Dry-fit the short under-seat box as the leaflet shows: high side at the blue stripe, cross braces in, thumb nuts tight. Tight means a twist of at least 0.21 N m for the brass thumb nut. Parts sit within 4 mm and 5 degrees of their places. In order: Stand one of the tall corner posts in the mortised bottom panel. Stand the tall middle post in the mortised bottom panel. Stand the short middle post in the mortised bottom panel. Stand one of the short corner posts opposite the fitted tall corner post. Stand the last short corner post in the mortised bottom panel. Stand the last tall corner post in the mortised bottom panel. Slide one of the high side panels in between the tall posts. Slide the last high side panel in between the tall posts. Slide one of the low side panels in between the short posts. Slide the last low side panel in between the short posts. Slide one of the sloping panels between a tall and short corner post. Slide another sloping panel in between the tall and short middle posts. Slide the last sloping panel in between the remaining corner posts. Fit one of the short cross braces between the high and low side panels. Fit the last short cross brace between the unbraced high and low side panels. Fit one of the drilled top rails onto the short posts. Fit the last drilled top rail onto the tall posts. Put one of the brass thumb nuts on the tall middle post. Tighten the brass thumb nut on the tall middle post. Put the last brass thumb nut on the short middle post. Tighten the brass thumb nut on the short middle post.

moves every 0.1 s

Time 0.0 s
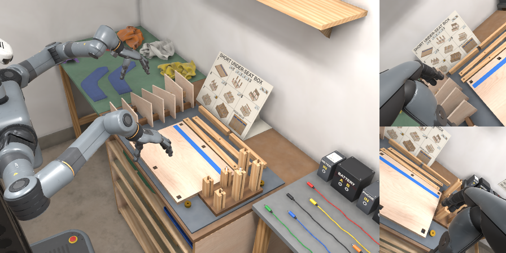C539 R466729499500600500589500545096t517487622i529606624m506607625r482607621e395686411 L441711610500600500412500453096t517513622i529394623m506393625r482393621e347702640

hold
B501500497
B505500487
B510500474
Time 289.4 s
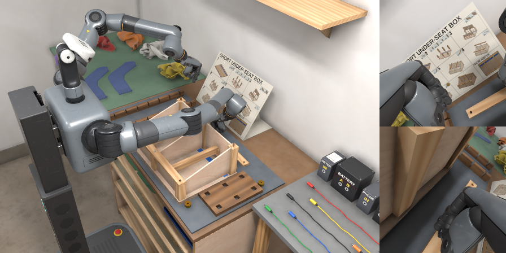C539 R535788595503598482436516575000t524544581i523547624m506544575r487540567e500710521 L506731631500600501417501445000t523456581i523454623m506456575r487460567e401664639

R500482500
R500475499
R500468497
R501465494501500501500
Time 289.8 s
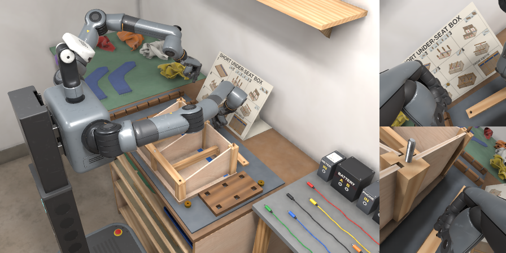C539 R535776594504598482436516575000t524544581i523547624m506544575r487540567e502704518 L506731631500600501417501445000t523456581i523454623m506456575r487460567e401664639

R503463487502500502500e505478481
R505464478503500502500e506476472
R508466466504501503500
R510471456505501504500
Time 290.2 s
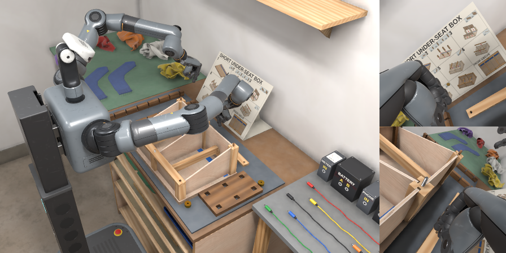C539 R537761583500599487436510576000t524544581i523547624m506544575r487540567e504694506 L506731631500600501417501445000t523456581i523454623m506456575r487460567e401664639

R511476450506501505500
R512478447507502505500e500491449
R513480446507502505500e497491454
R512479446506501505500
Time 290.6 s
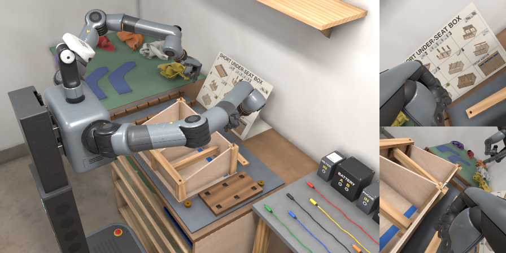C539 R543752561494600498438498578000t524544581i523547624m506544575r487540567e505690484 L506731631500600501417501445000t523456581i523454623m506456575r487460567e401665639

R512480446506501505500
R513480445506501505500
R513480446507502505500e491497470
R513479446507502505500e490496474
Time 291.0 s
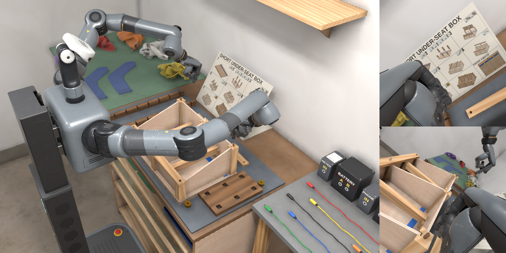C539 R547743538488599508440486579000t524544581i523547624m506544575r487540567e501689468 L506731631500600501417501445000t523456581i523454623m506456575r487460567e401665639

R512479446506501505500e492499479
R512480446506501505500e493500483
R512482450506501505500
R511484456505501505500
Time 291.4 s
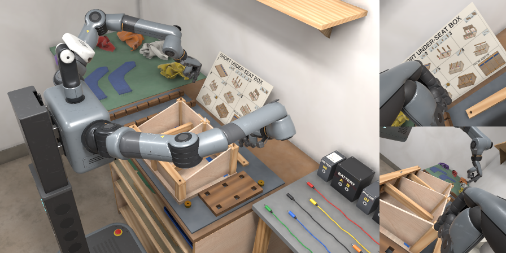C539 R552734516482597518443474578000t524544581i523547624m506544575r487540567e497689460 L506731631500600501417501445000t523456581i523454623m506456575r487460567e401665639

R509487463504501504500
R507490472503501503500
R504493482502500502500
R502496489
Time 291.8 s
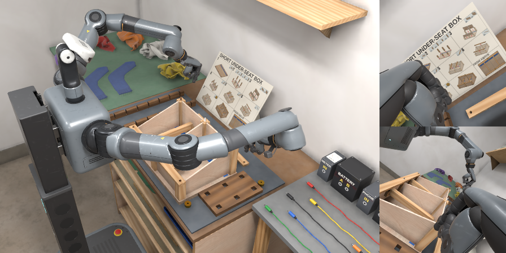C539 R555730506478595523445469577000t524544581i523547624m506544575r487540567e497690459 L506731631500600501417501445000t523456581i523454623m506456575r487460567e401665639

R501498495
hold
R500500500500500500500
hold
Lt500494504i500496501m500503500r500503499
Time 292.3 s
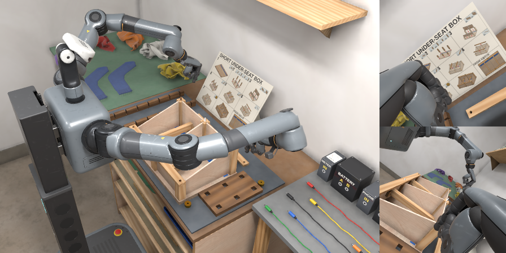C539 R555730505478595523445469577000t524544581i523547624m506544575r487540567e497690459 L506731631500600501417501445000t523456581i523454623m506457575r487460567e401665639

Lm500499504
Lt500494504r500503499
Lt501500506i500496501m500499505r500503499
Lt500508510i500496501m500499504r500503499
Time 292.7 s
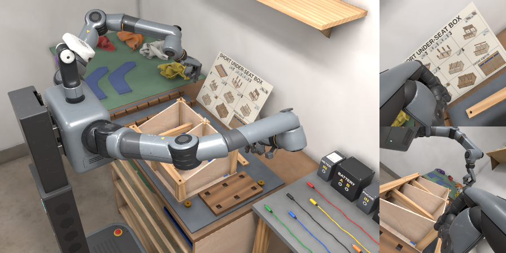C539 R555730505478595523445469577000t524544581i523547624m506544575r487540567e497690459 L506731631500600501417501445000t524451587i524448625m506456580r487464566e401665639

Lt502504508i500496501m500499504r500502500
Lt501506508i500496501m500499504r500502501
Lt501504507i500497500m500500503
Lt500505507i500498500r500501502
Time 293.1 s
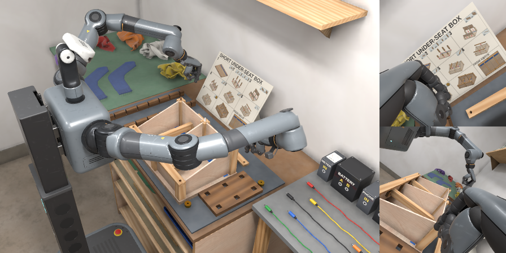C539 R555730505478595523445469577000t524544581i523547624m506544575r487540567e497690459 L506731631500600501417501445000t525458597i524444625m506456584r487466567e401665639

Lt500505507m500501502r500501501
Lt499505507i500502499m500501502
Lt499505506m500501502
Lt499505506m500500502
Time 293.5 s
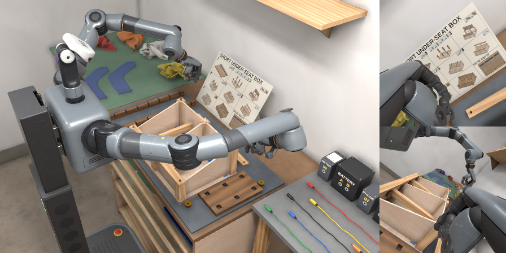C539 R555730505478595523445469577000t524544581i523547624m506544575r487540567e497690459 L506731631500600501417501445000t524464605i524445624m506457587r488467568e401665639

L500500500t499504506i500502499m500500502
L502503498t499503505m500500502
L505506496t499504505m500500502
L510511493t499505505m500501502
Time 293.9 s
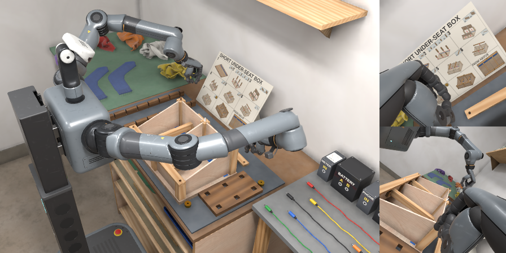C539 R555730505478595523445469577000t524544581i523547624m506544575r487540567e497690459 L508733630500600501417501445000t523468612i524447624m506457589r488467568e402665639

L515517489500501501500t499505505m500501502
R500500500 L521524484t500504505m500500502
L526529480499501501500t500502504m500500502
L530533477499502501500t500502504m500500503
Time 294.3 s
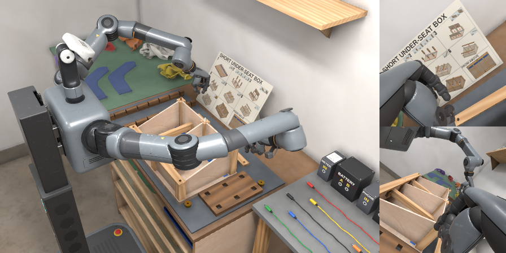C539 R555730505478595523445469577000t524544581i523547624m506544575r487540567e497690459 L517744622498600500416498446005t522473618i524447624m506457592r488467568e413669635

L533536476t499503504
L534538475499501501500t499505503m500500502
L534539474499501501500t499507503m500500502
L534539474499502501500t499507503m500500502
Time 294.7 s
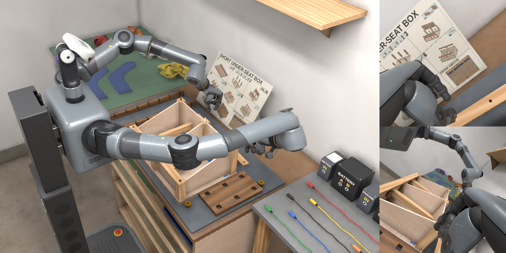C539 R555730505478595523445469577000t524544581i523547624m506544575r487540567e497690459 L532760611495600499415495448011t521479622i524447624m506457595r488467568e430681626

L532537476t499507502m500500502
L529536478499501500500t499508502m500500502
L524534482t499509501m500500502
L516531488500501500500t499509501m500500502
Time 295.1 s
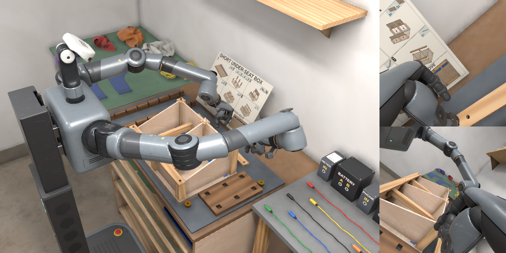C539 R555730505478595523445469577000t524544581i523547624m506544575r487540567e497690459 L544776602494600497414493449020t520489625i524447624m506457597r488467568e442697614

L509526494t499509501m500500502
L504519498t499508500m500500502
L501512500t499509500m500500502
Lt499510499m500500502
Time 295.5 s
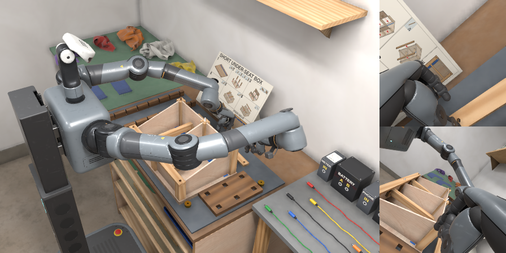C539 R555730505478595523445469577000t524544581i523547624m506544575r487540567e497690459 L545783601494600498414494450031t518500625i524447624m506457600r488467568e445704610

Lt499510498m500500502
Lt499511497m500500502
Lm500500502
Lm500501501
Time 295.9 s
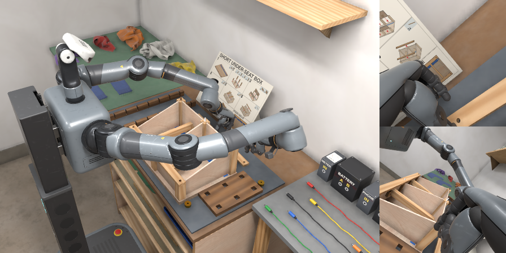C539 R555730505478595523445469577000t524544581i523547624m506544575r487540567e497690459 L545783601494600498414494450043t517512622i524447624m506457603r488467568e445704610

Lm500499503
hold
Lm500499503
Lm500499503
hold
Lm500499502
Lm500499502
Lm500499502
Lm500499502
Lm500499502
Lm500499502
Lm500499502
L500501500m500499502
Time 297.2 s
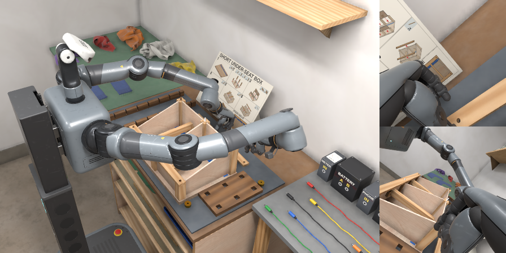C539 R555730505478595523445469577000t524544581i523547624m506544575r487540567e497690459 L545783601494600498414494450046t517513622i524447624m506454611r488467568e445704610

L500503500m500499502
L500506501m500499502
L500511501m500499502
L499515501m500499502
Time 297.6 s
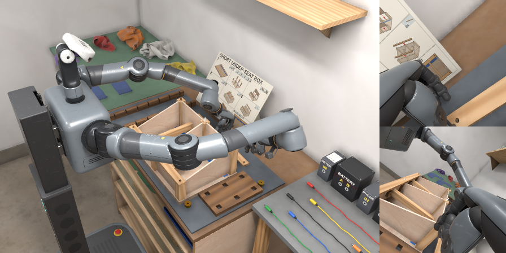C539 R555730505478595523445469577000t524544581i523547624m506544575r487540567e497690459 L545786602494600498414494450046t517513622i524447624m506453614r488467568e445706609

L499517501m500499502
L500516501m500499502
L500512500m500499502
L500507500m500499502
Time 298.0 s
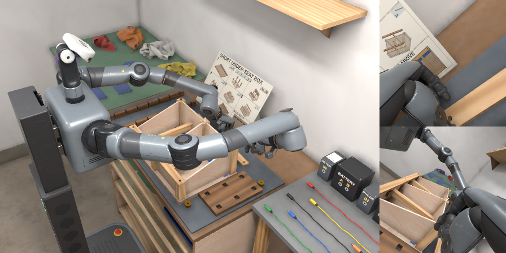C539 R555730505478595523445469577000t524544581i523547624m506544575r487540567e497690459 L545792602494600498414494450047t517513622i524447624m506452616r488467568e445710608

Lm500499502
L499503500m500499502
Li500498500m500499502
Lm500499502
Li500497501m500499502
Li500498501m500498502
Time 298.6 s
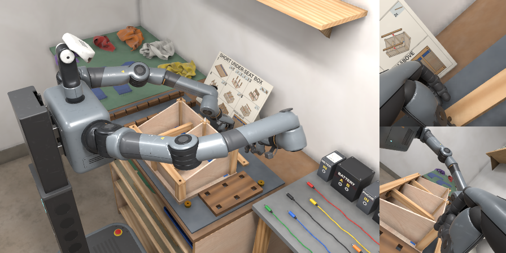C539 R555730505478595523445469577000t524544581i523547624m506544575r487540567e497690459 L545792602495600498414494450048t517513622i524448623m506449621r488467568e445711608

Li500499501m500498502
Li500500501m500498502
Li500501500
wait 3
Li500500501
hold
hold
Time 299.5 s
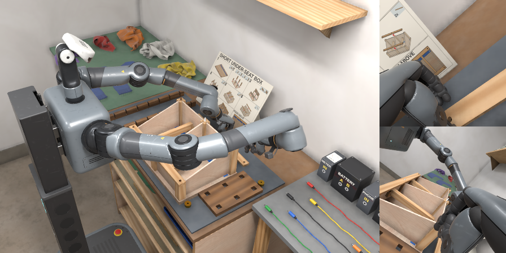C539 R555730505478595523445469577000t524544581i523547624m506544575r487540567e497690459 L546792602495600498414494450048t517513622i524449623m506447623r488467568e445711608

Lt498492501
Lt497480504
Lt497480503
Lt498481502
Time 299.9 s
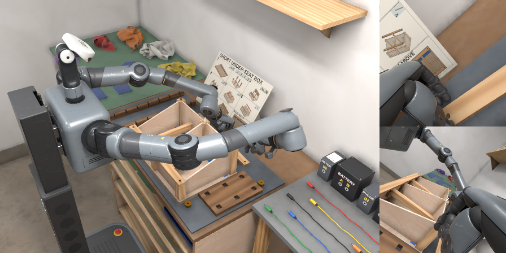C539 R555730505478595523445469577000t524544581i523547624m506544575r487540567e497690459 L546792602495600498414494450034t514498625i524449624m506447623r488467568e445711608

Lt498479500
Lt499479499
Lt500479499
Lt502481499m500502499
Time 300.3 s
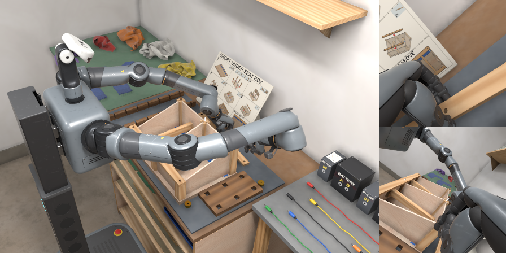C539 R554729505478595523445469577000t524544581i523547624m506544575r487540567e497690459 L545792602495600498414494450027t512490625i524447624m506445624r488467568e445711608

Lt504483499i500502499m500504498
Lt506484499m500506497
Lt508484499
Lt508484499m500506497
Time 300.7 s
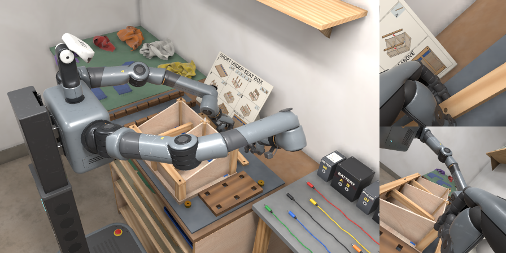C539 R555730505478595523445469577000t524544581i523547624m506544575r487540567e497690459 L545792602495600498414494450027t514489625i524447624m506445623r488467568e445711608

L500504501500500500500
L500503501
L500501501
L500497501
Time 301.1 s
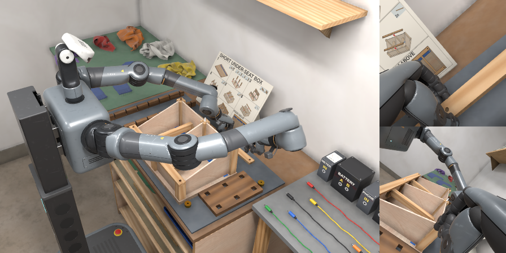C539 R555730505478595523445469577000t524544581i523547624m506544575r487540567e497690459 L545792602495600497413495450027t519489625i524445624m506447623r488467568e445710608

L500492501
L500483500t496484498m500501500
L499474499t494484498i500505499m500502499
L498464499i500504499m500504499
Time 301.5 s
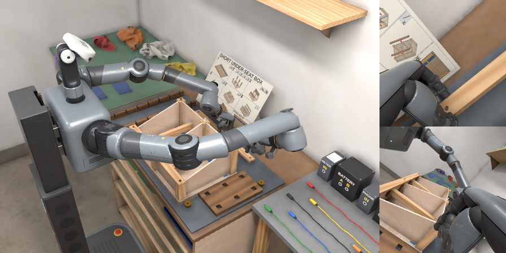C539 R555730505478595523445469577000t524544581i523547624m506544575r487540567e497690459 L545786602495600498414494450027t516487625i524443625m506443625r488467568e445706610

L497457498t496485498e495469507
L494451495t500486499m500507496e494463506
L489447490500499500500t504486499m500508496e489460508
L482449484501499499500e486458508
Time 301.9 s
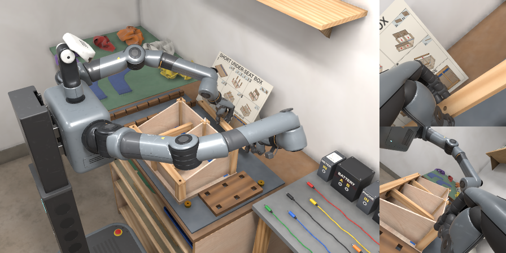C539 R555730505478595523445469577000t524544581i523547624m506544575r487540567e497690459 L543765600496600498414495449027t512486625i524443626m506442625r488467568e441690613

L476452480501498499500e484457505
L472455476501498499500
L471459474501498499500
L472463475501498499500
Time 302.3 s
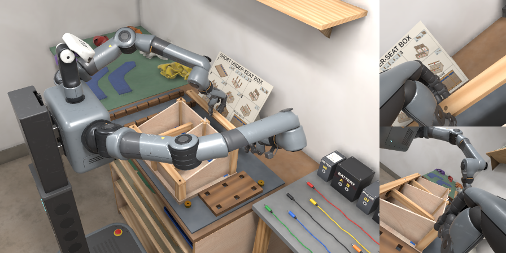C539 R555730505478595523445469577000t524544581i523547624m506544575r487540567e497690459 L532746590499600499415498447027t515486625i524442626m506443625r488467568e434672615

L474470477
L480486482500499500500
L487501488500499500500
L494509495
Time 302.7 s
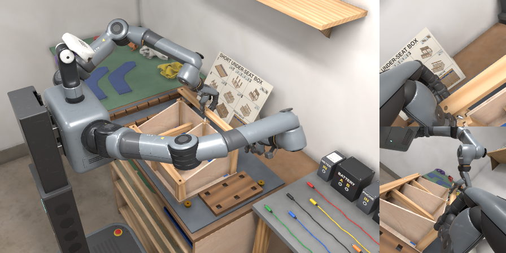C539 R555730505478595523445469577000t524544581i523547624m506544575r487540567e497690459 L523739582500600500416500445027t515486625i524442626m506443625r488467568e429664614

L498510499
L500506500
hold
hold
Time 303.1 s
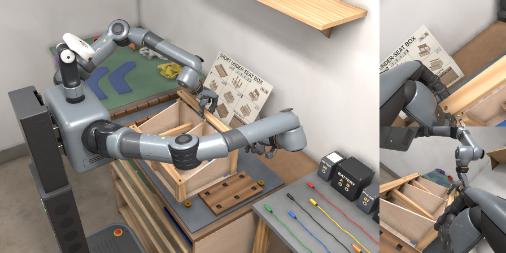C539 R555730505478595523445469577000t524544581i523547624m506544575r487540567e497690459 L523742582500600500416500445027t515486625i524442626m506443625r488467568e430665614

L499500500
hold
L499501499501500499500
L498501498501500498500
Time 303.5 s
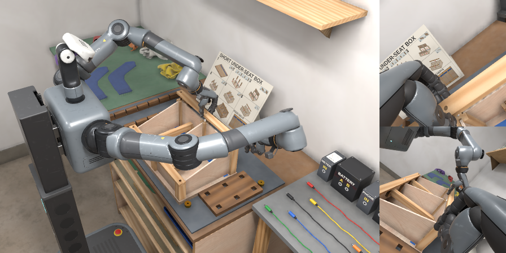C539 R555730505478595523445469577000t524544581i523547624m506544575r487540567e497690459 L522742582500600500416500445027t515486625i524442626m506443625r488467568e430665614

L497502498502500498500
L497502499502500498500
L498503499
L500503500
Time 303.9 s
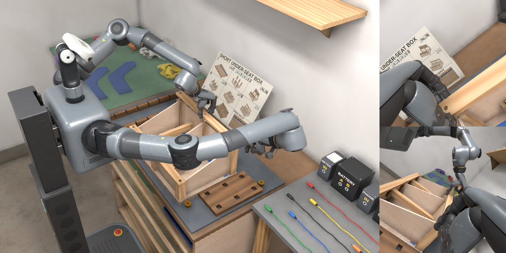C539 R555730505478595523445469577000t524544581i523547624m506544575r487540567e497690459 L521743581503600502416504446027t515486625i524442626m506443625r488467568e430664613

L500503500
L500502500
L499502500
L499502500
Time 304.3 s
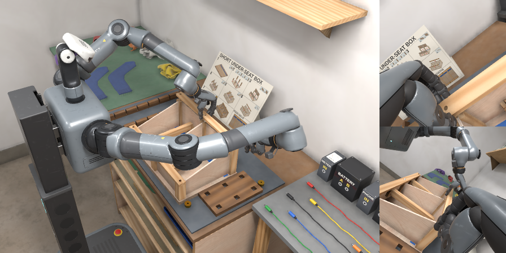C539 R555730505478595523445469577000t524544581i523547624m506544575r487540567e497690459 L522744581503600502416504446027t515486625i524442626m506443625r488467568e430664613

hold
L500501500
hold
hold
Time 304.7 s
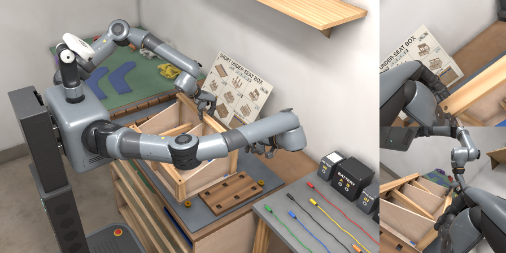C539 R555730505478595523445469577000t524544581i523547624m506544575r487540567e497690459 L522745581503600502416503446027t515486625i524442626m506443625r488467568e430665613

hold
L501500501499500500500
L501502501
L500503500
L499504500
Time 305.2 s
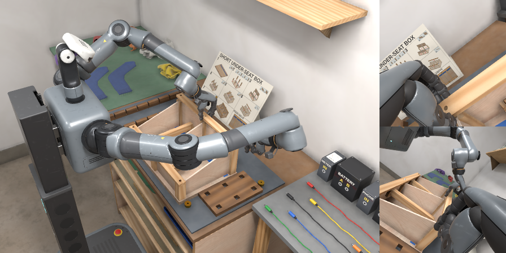C539 R555730505478595523445469577000t524544581i523547624m506544575r487540567e497690459 L522746581503600501416503446027t515486625i524442626m506443625r488467568e430665613

L499504500
L500504500
L500503500
L500504500
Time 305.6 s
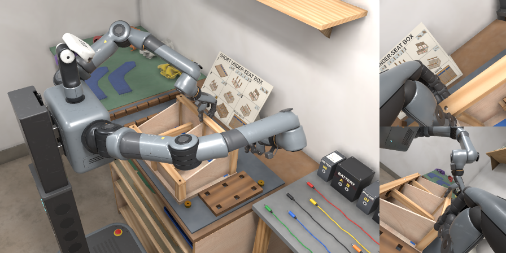C539 R555730505478595523445469577000t524544581i523547624m506544575r487540567e497690459 L522748581503600501416503445027t515486625i524442626m506443625r488467568e431666613

L499504500
L499504500
L500504500
hold
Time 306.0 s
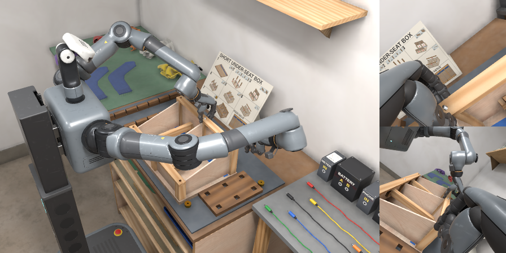C539 R555730505478595523445469577000t524544581i523547624m506544575r487540567e497690459 L522750581503600502416503446027t515486625i524442626m506443625r488467568e432667613

hold
hold
Rt500501502i500503501m500500501
Rt499499516i501515504m500501511
Rt496482537i503537504m500511531
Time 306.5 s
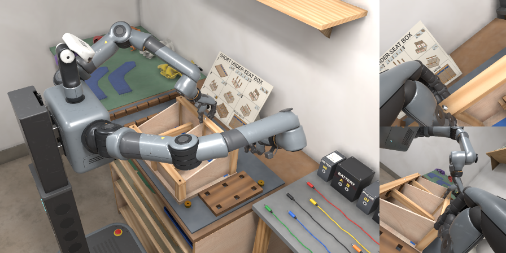C539 R555730505478595523445469577000t523544584i524551625m506543577r487540567e497690459 L522750581503600502416503446027t515486625i524443626m506443625r488467568e432667613

Rt494453541i504547501m500539546
Rt495448526i504543496m500560537
Rt497459506i503528495m500546519
Rt499480497i502515496m500527502
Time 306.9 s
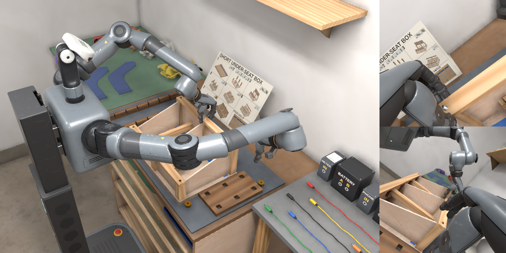C539 R555730505478595523445469577085t517496624i528599626m506595625r487540567e497690459 L522750581503600502416503446027t515486625i524443626m506443625r488467568e432667613

Rm500512500
Rm500508500
hold
Lt503515499i500501500m500501500
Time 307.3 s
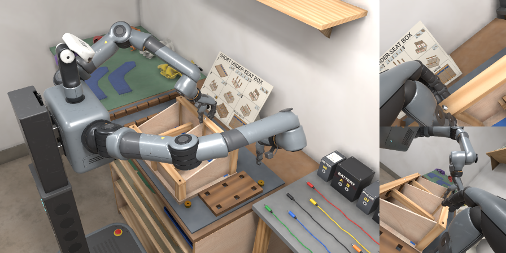C539 R555730505478595523445469577096t517487622i529606623m506607625r487540567e497690459 L522750581503600502416503446027t515486625i524443626m506443625r488467568e432667613

Lt507513500i500501500m500501500
Lt506515499i500499500m500499500
Lt504510499i500499500m500499500
Lt498508499
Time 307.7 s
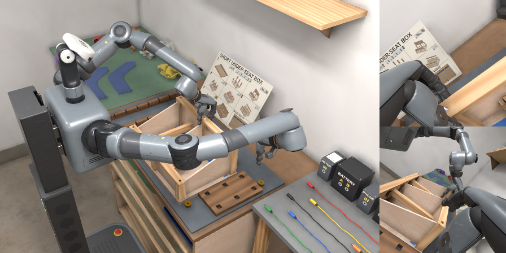C539 R555730505478595523445469577096t517487622i529606623m506607625r487540567e497690459 L522750581503600502416503446043t522501624i524442626m506443624r488467568e432667613

hold
Lt496505499
Lt497507498
Lt498508498
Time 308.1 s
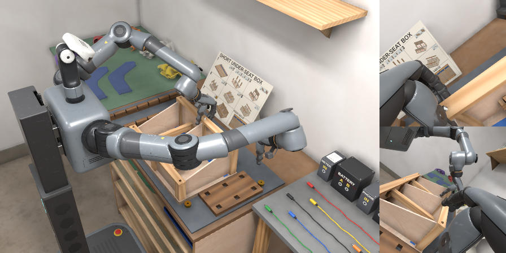C539 R555730505478595523445469577096t517487622i529606623m506607625r487540567e497690459 L522750581503600502416503446050t518509623i524442626m506443624r488467568e432667613

Lt499507498
Lt499505498
Lt499504498
Lt500502499
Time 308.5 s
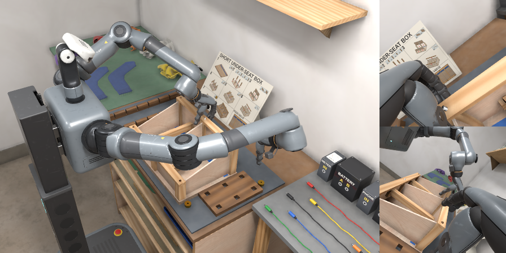C539 R555730505478595523445469577096t517487622i529606623m506607625r487540567e497690459 L522750581503600502416503446057t517516621i524442626m506443624r488467568e432667613

R500501501t500510502i500496502m500495500 Lt500499500
R502504502499501500500t500516502i499490502m500490500 Lt500497501
R504509504498502499500t500516501i499489501m500489500
R508516507497504498500t500511500i499488500m500489500 Lt500498501
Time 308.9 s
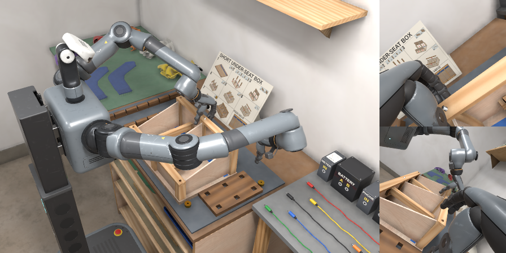C539 R556732506479595522446470579080t517501624i528597625m506598625r487540567e498690460 L522750581503600502416503446056t517515621i524442626m506443624r488467568e432667613

R511523509495505498500t500510500i499490500m500488500 L500498500
R515530512494507497500t500512500i499490500m500488500 L500495500t500501500
R518537516493508496500i499489500m500488500 L500489500
R520542518492509495500i499490500m500488500 L499481501t500502499
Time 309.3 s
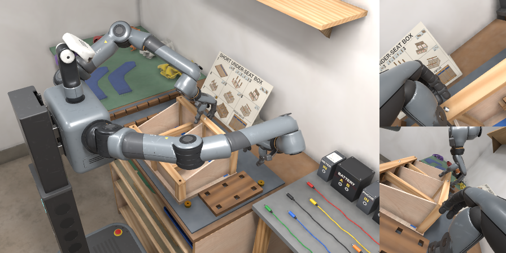C539 R562744511484598515453479586054t517514624i527584625m506584625r487540567e500694464 L522747581503600501416503446056t516515621i524442626m506443624r488467568e431666613

R522546520492510494500i500496500m500495500e507519514 L497475504
R522547520492511493500t500502500i500495500m500495500 L493474512t500499500
R521546519492511494500t500503499i500497499m500498499 L488476522t500497501e479487515
R519543516493509494500t500499500i500498500m500498500 L481483534t501496502e473489522
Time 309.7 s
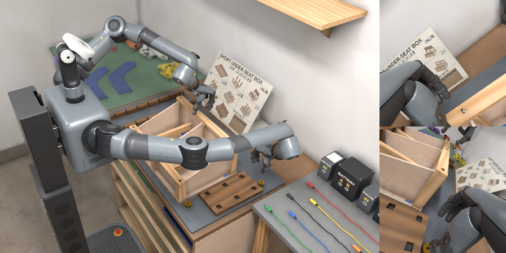C539 R572765518493600505465493593044t517517624i526577625m506577625r487540567e504702472 L519737586503600502416503446055t517514621i524442626m506443624r488467568e425661617

R515539513495507495500t500502500i500497500m500498500 L476490543e468493529
R509532509497504496500t499500500i500500501m500500501 L474494548t500499500e465497531
R504525504499502497500t500501500i500499500m500500499 L473496548499500501500t500501500e463500530
R502517501i500501500m500501500 L473496549e462503528
